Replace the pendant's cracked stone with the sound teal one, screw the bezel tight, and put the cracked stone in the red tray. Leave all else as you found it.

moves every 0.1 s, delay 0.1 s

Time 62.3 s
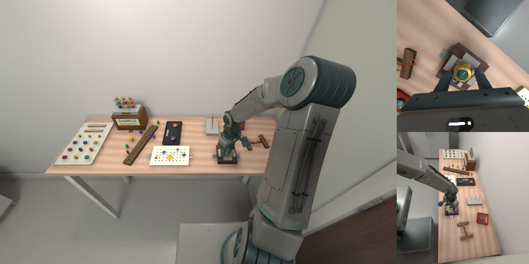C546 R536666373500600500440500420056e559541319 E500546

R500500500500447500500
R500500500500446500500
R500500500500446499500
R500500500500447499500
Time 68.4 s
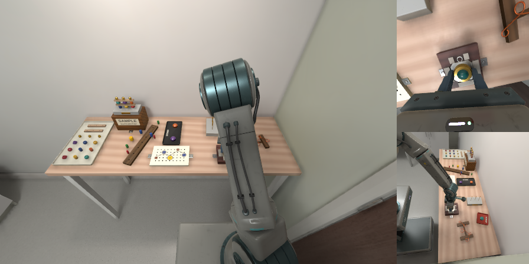C546 R536666373500600500599500483043e515542318 E500546

hold
hold
R499500499500501500527
hold
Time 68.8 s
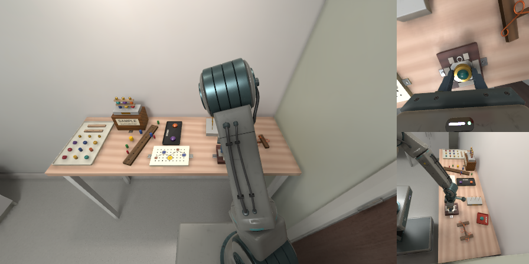C546 R536666373500600501598500482070e515542318 E500546

R500500500
hold
R501499500
R500493500e495499497
R500485500e489497492
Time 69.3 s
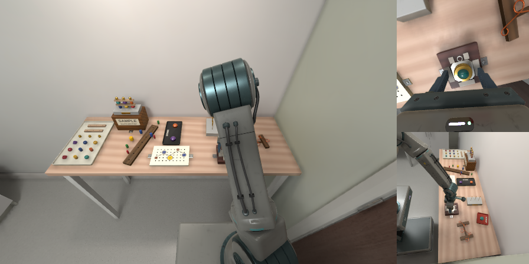C546 R536665373500600501598500482070e514542317 E500546

R500471500e486493483
R500459500e487490476
R500458499e490490476
R500465499e492493482
